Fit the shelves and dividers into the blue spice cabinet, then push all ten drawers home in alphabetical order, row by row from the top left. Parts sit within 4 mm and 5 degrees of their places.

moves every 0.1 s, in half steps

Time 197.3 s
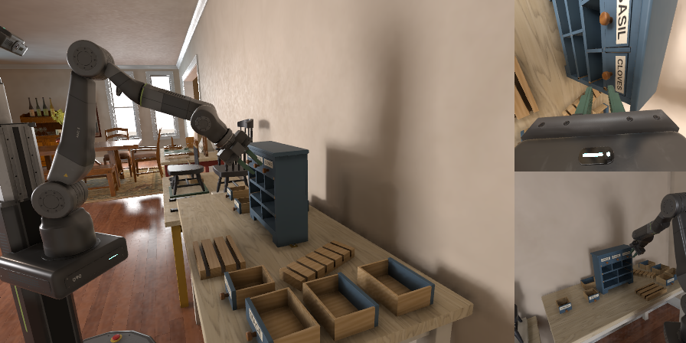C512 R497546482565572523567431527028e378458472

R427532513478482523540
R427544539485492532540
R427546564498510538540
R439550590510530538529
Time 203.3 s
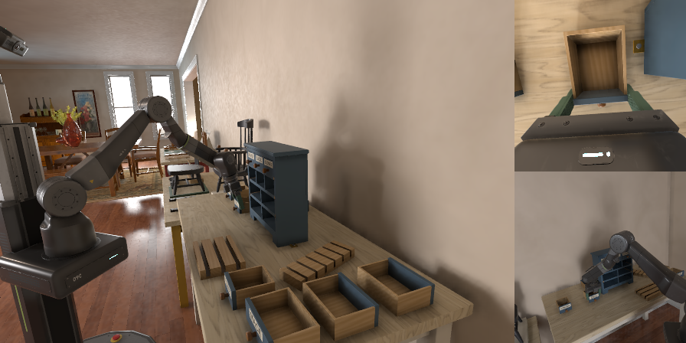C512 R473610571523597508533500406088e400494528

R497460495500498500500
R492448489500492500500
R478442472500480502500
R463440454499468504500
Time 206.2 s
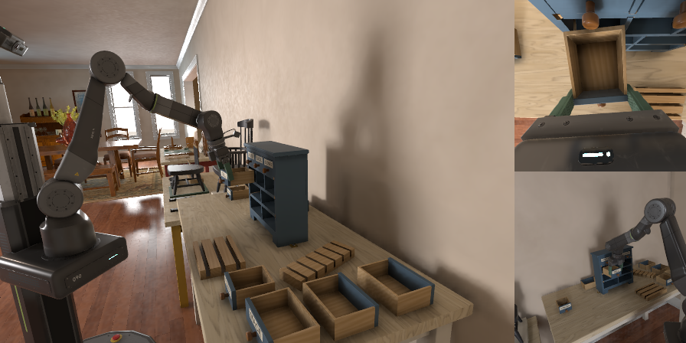C512 R467564526522597510541501409088e378461491

R506496503
R506496501
R508498501
R508498499
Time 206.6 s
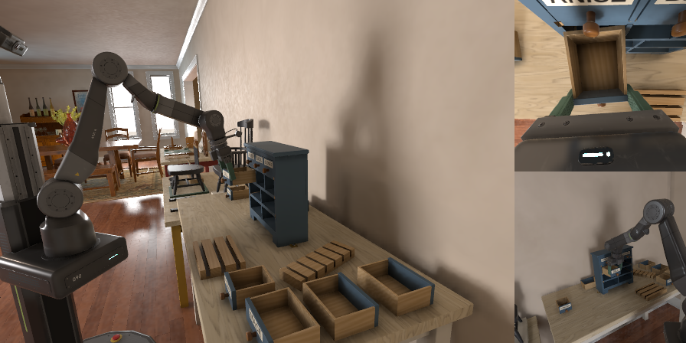C512 R469563526522597510541501409088e380462491

R509498497
R508498499
R508498501
R508498503
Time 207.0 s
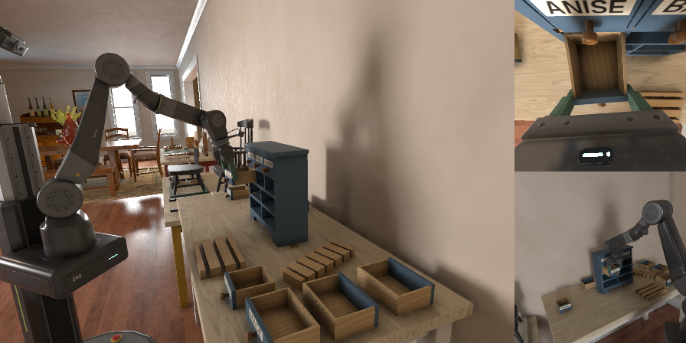C512 R470563527522597510541501409088e381462492

R506498503
R504498501
hold
hold
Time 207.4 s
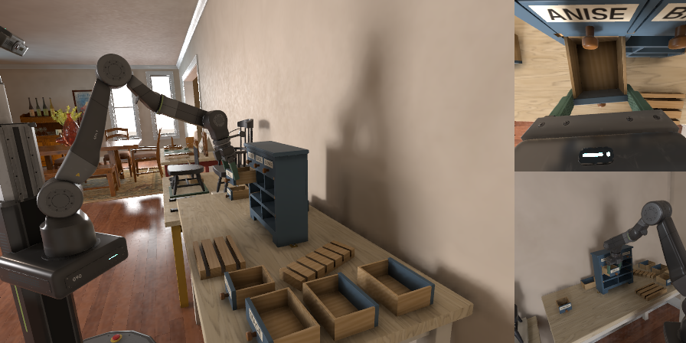C512 R472563527522597510541501409088e382463492

R501498504500504500500
R509498509500508500500
R522498518498512500500
R531500521498514500500
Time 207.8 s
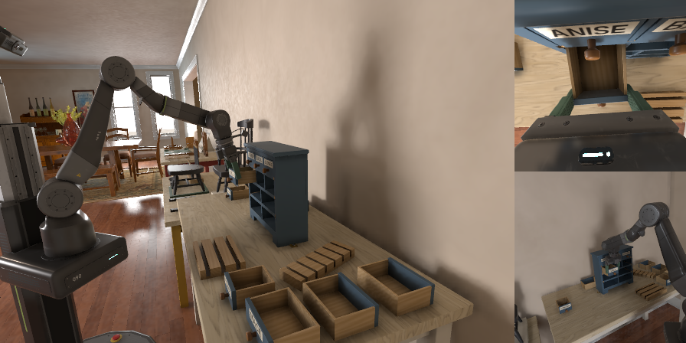C512 R475563530522597508535500406088e384464494

R539500520
R538500514
R529498509
R517496505
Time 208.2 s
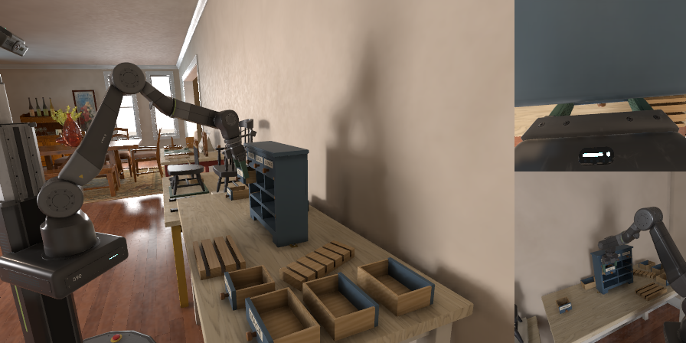C512 R482564533522597507533500406088e390469498

hold
R500498500
hold
hold
R498498500500502500500
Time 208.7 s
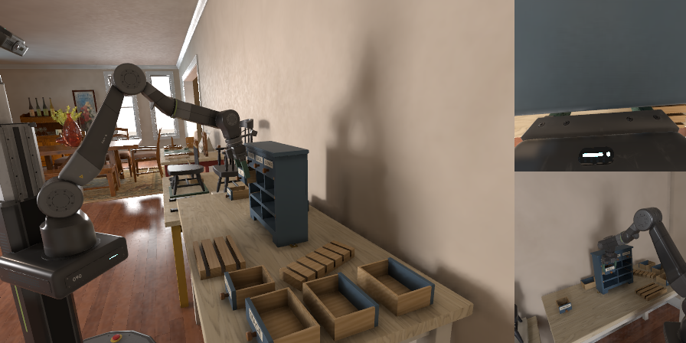C512 R483564533522597507533500405088e391469498

R498498500500502500512
hold
hold
hold
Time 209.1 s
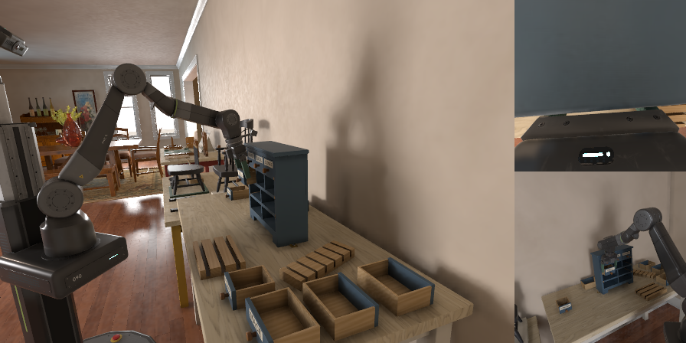C512 R483564534522597507532500405100e391469498

R496498497
R490500496503500494500
R483500493504500488500
R471502489507500481500
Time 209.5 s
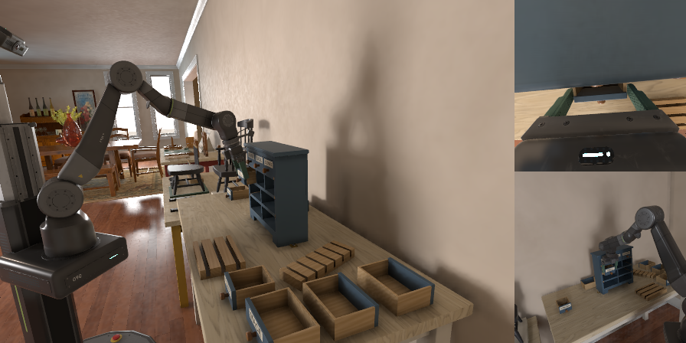C512 R481564533528596509532500405100e388467497

R466502487510500473500
R468502487508500477500
R477502492504500484500
R488502498503500492500
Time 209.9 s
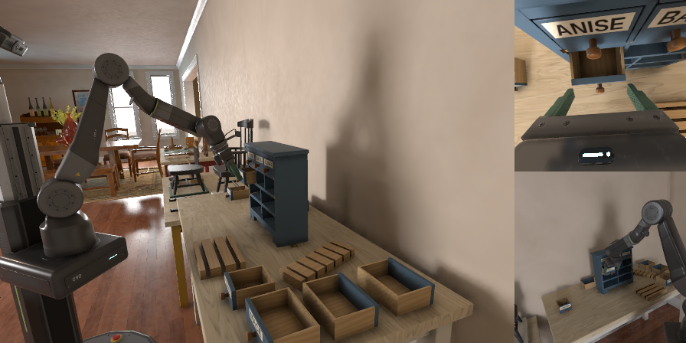C512 R475565531541590514532500405100e380462493

hold
hold
R498498498500500500460
R498498498500500500460
R498498498500500500460
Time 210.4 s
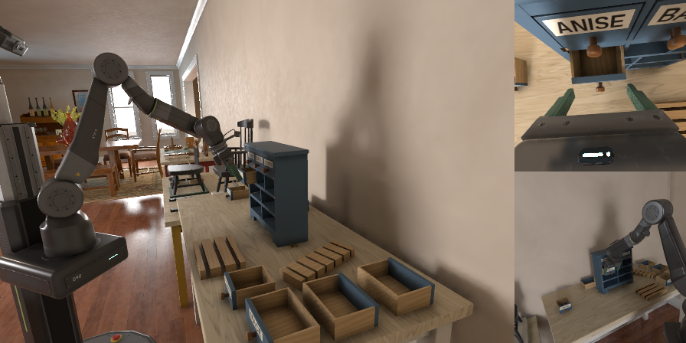C512 R475565531542590514532500405088e379462493

hold
R498500498500500500475
hold
hold
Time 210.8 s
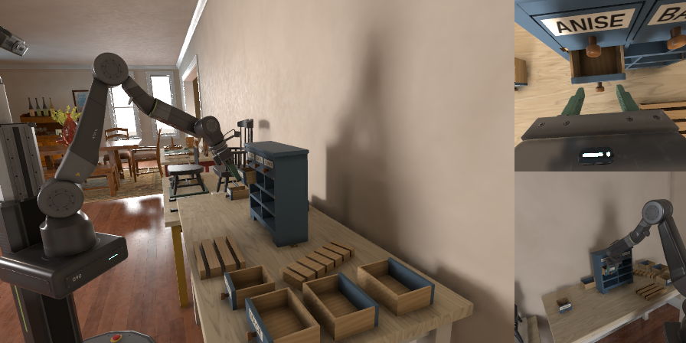C512 R475565531542590514532500405060e379462493

hold
hold
hold
R500498500
R508498503
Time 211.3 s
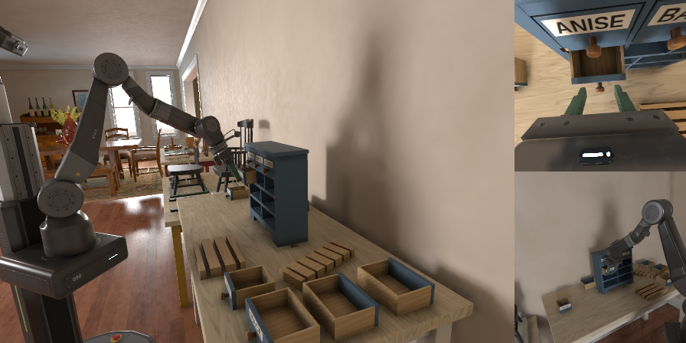C512 R475565531542590514532500405052e379462493

R516496504
R523496506
R527496508
R531496511
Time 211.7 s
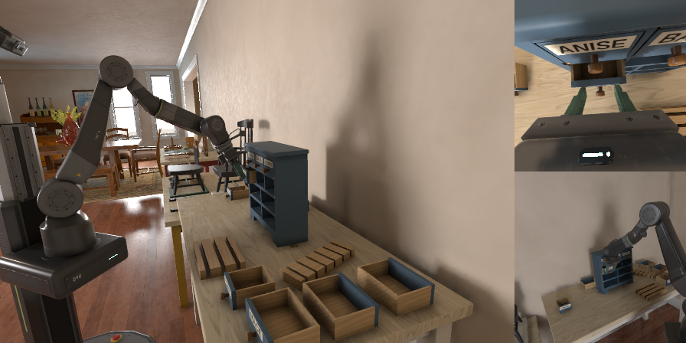C512 R481564533541590514532500405052e383464495

R531496511
R531496511
R529496509
R521498505
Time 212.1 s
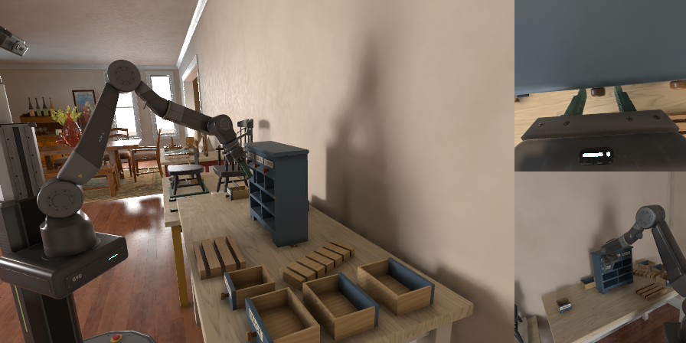C512 R488564535541590514532500405052e387467497

R514498504
R506498501
hold
hold
hold
